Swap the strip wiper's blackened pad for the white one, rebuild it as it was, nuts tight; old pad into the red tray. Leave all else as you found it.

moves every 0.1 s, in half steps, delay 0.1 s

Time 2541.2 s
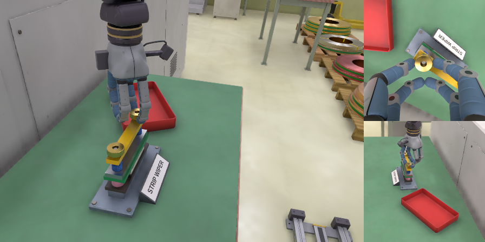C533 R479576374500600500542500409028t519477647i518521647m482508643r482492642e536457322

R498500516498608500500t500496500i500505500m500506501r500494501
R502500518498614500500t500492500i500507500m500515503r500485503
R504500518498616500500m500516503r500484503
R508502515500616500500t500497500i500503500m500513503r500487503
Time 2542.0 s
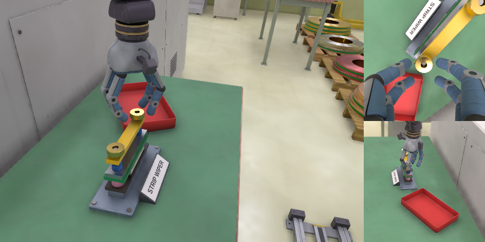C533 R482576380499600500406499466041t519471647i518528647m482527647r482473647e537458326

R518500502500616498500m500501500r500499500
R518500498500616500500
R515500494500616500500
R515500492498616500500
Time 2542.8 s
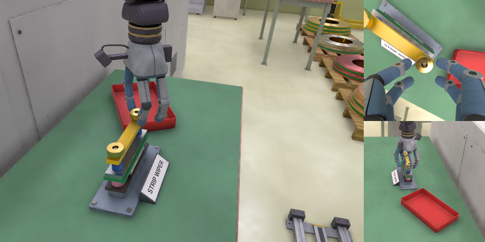C533 R487576377500600501471499596041t519471647i518528647m482528647r482472647e540455323

R500500482498616500500
R498502482498616500500
R494500483500616500500
R490500487500616500500
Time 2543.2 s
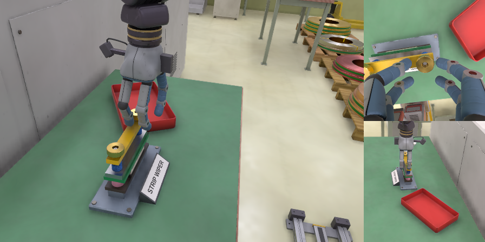C533 R487576373500600500550500587041t519471647i518528647m482528647r482472647e540455321

R486500487498616498500
R485500490498616500500
R483500494498616500500
R484500498500616500500
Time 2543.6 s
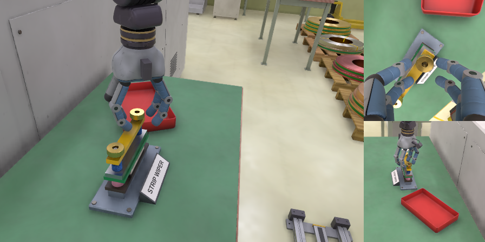C533 R484576371500600500597500523041t519471647i518528647m482528647r482472647e539455321

R482500500498616500500
R482500502498616500500
R486500504498592500500
R494500503500548498500
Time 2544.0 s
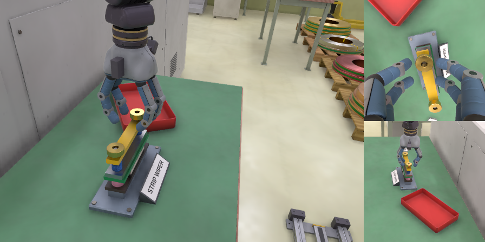C533 R481576372500600500589500455041t519471647i518528647m482528647r482472647e537456321

hold
hold
hold
Rt500504500i500496500m500496500r500504500
Rt500507500i500495500m500495500r500505500
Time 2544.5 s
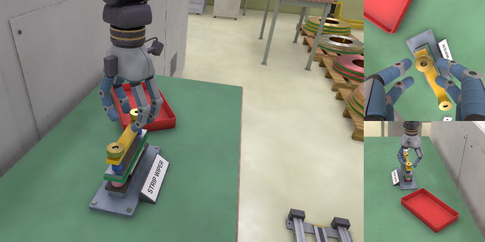C533 R481576372500600500583500445039t519472647i518527647m482527647r482473647e537456322

Rt500505500i500495500m500495500r500505500
Rt500505500i500495500m500495500r500505500
Rt500505500i500495500m500495500r500505500
Rt500501500i500498500m500498500r500502500
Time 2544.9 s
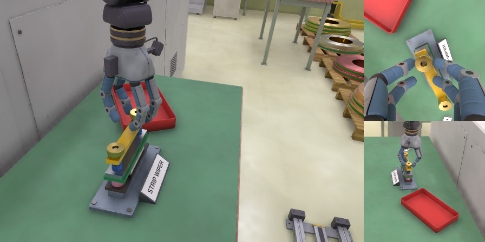C533 R481576372500600500583500445028t519478647i518522647m482521647r482479647e537456322

Rt500505498i500494498m500494498r500506498
Rt500509496i500488495m500489495r500511495
Rt500512495i500484494m500485494r500515494
R500500500m500489496r500511496
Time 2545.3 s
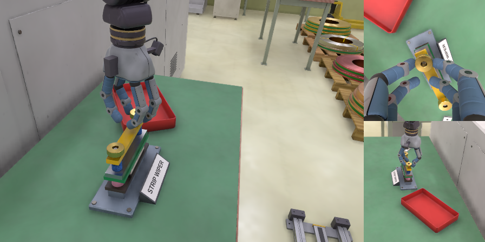C533 R481576372500600500584500445025t519479646i518520646m482511643r482489643e537456322

R500500500500496500500t500512496i500484495m500493498r500507498
R502500500500486500500
R504500498500470500500
R508500497500450502500
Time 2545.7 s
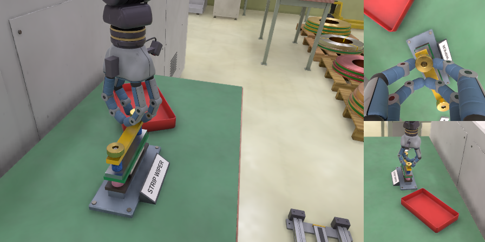C533 R481576372500600500589500454024t519480646i518520646m482507642r482493642e537456322

R512500497500426502500
R516498498502402500500
R516500500502388500500
R516500502502382500500
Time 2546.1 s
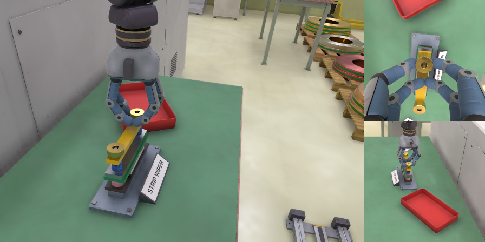C533 R484576372500600500599500514024t520480646i518520646m482507642r482493642e539455321

R517498506500380500500t499509497i500486495m500500501r500499500
R513498511500380500500t499510497i500484495m500499500r500501500
R512500513500382500500i501484494
R508500515502382502500
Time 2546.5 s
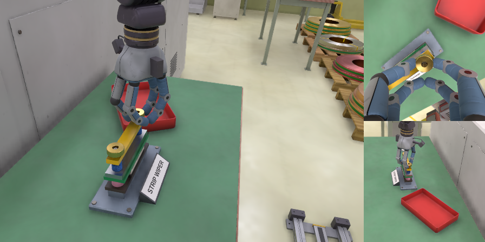C533 R487576374500600500557500582024t520480646i518520647m482507642r482493642e540455322

R508500515502380500500t499509497i501485495m500500499r500501500
R502500518502380500500t499508497i501487495m500501500r500499500
R496500519500380500500t499507498i501488496m500502501r500498501
R498500516500380500500i501489496m500502501r500497501
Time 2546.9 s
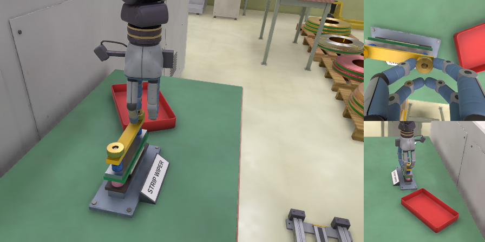C533 R487576377500600500478500597024t519480646i518521646m482508642r482492642e540456323

R492500515500380500500i501488496
R491500513502380500500i501489496
R487500512502382500500i501489496
R485500508502382500500
